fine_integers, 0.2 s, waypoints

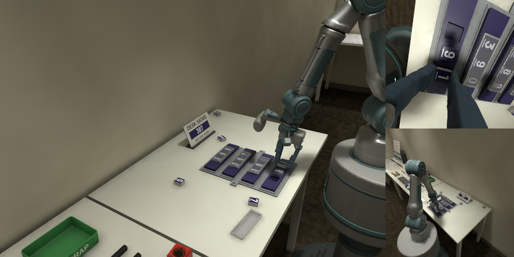R 323 173 42, 13 -1 -99, 99 8 13, 30. Base. Camera -27 1178 678, 54 -72 -44, -80 -60 -1
32258,17254,4203,20582,22238,1238,3033,0,0,0

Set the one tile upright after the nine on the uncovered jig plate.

32304,17119,3979,20572,22033,1395,2059,-2,-23,-1
